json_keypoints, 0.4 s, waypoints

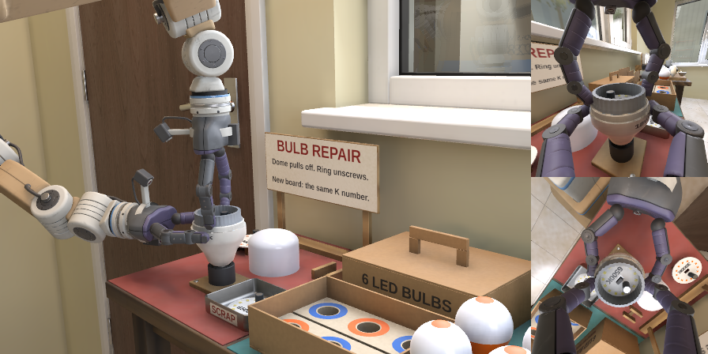R 439 -129 119, 0 -1 -100, 72 70 -1, 64, tips 0 -41 146, 0 40 147. L 437 -125 93, 52 -86 0, -86 -52 0, 75, tips 0 47 146, 0 -45 147. Base. Camera -3 -913 361, 55 81 -21, 82 -57 -4
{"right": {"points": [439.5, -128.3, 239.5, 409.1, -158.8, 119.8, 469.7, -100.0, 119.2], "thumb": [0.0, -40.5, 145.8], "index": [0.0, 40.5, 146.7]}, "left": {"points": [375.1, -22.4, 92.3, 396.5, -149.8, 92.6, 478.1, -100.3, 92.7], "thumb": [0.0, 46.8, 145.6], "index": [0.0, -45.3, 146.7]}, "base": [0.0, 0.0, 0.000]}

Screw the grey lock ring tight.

{"right": {"points": [439.3, -128.4, 250.9, 414.0, -189.5, 131.4, 464.9, -69.4, 130.4], "thumb": [0.0, -66.6, 145.8], "index": [0.0, 71.2, 145.6]}, "left": {"points": [374.0, -23.3, 92.8, 403.5, -146.3, 93.2, 471.7, -103.7, 93.2], "thumb": [0.0, -4.1, 128.1], "index": [0.0, 24.8, 108.2]}, "base": [0.0, 0.1, 0.000]}
